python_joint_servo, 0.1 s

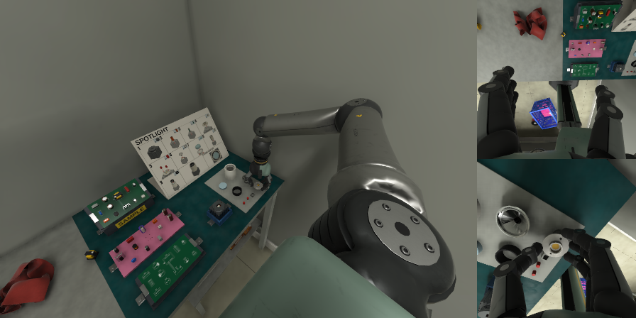R joints 99 74 -122 94 -68 1 -111, 448 -516 43, -1 -1 -100, -76 -65 2, 43, tips 0 -32 145, 23 17 147, 0 28 147, -23 18 147. L joints 150 6 -145 70 -83 69 -143, 564 175 503, 0 0 -100, 0 -100 0, 126, tips 0 76 145, 23 -74 147, 0 -74 147, -23 -74 147. Torso joints 746. Base. Head -44 41. Camera 116 -62 682, 54 -53 -66, -69 -72 0
right.servo_j([1.736, 1.289, -2.130, 1.633, -1.184, 0.009, -1.939])
right.gripper.move(0.043)
right.move_thumb(0.000, -0.032, 0.145)
right.move_index(0.023, 0.017, 0.147)
right.move_middle(0.000, 0.028, 0.147)
right.move_ring(-0.023, 0.018, 0.147)
left.servo_j([2.614, 0.099, -2.527, 1.219, -1.447, 1.199, -2.497])
left.gripper.move(0.126)
left.move_thumb(0.000, 0.076, 0.145)
left.move_index(0.023, -0.074, 0.147)
left.move_middle(0.000, -0.074, 0.147)
left.move_ring(-0.023, -0.074, 0.147)
torso.move(0.746)
base.move(0.000, 0.000, 0.000)
head.move(-0.768, 0.710)

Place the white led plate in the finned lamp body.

right.servo_j([1.756, 1.257, -2.088, 1.730, -1.245, -0.007, -1.817])
right.gripper.move(0.028)
right.move_thumb(0.000, -0.029, 0.144)
right.move_index(0.023, 0.015, 0.146)
right.move_middle(0.000, 0.027, 0.147)
right.move_ring(-0.023, 0.017, 0.147)
left.servo_j([2.612, 0.099, -2.528, 1.218, -1.446, 1.199, -2.498])
